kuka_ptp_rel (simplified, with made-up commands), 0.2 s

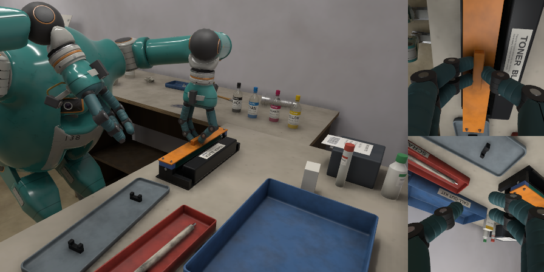R joints 117 92 -58 134 -96 75 126, 503 -189 153, 57 19 -80, -56 80 -21, 30, tips 0 -24 145, 12 23 147, -12 23 147. L joints 125 48 -72 90 101 -97 -109, 527 49 70, -5 1 -100, 100 1 -5, 5, tips 0 14 144, 12 -8 146, -12 -9 146. Torso joints 312. Camera 910 -567 379, -47 79 -39, 85 52 5

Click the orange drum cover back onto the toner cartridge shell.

R: GRIP(46.2)
R: SET_thumb({thumb_x 0.0, thumb_y -9.0, thumb_z 0.1})
R: SET_index({index_x 0.0, index_y 9.1, index_z -0.1})
R: SET_middle({middle_x 0.0, middle_y 8.8, middle_z 0.1})
L: GRIP(0.0)
L: SET_thumb({thumb_x 0.0, thumb_y 24.7, thumb_z 18.4})
L: SET_index({index_x 0.0, index_y -22.0, index_z 14.9})
L: SET_middle({middle_x 0.0, middle_y -20.8, middle_z 13.8})
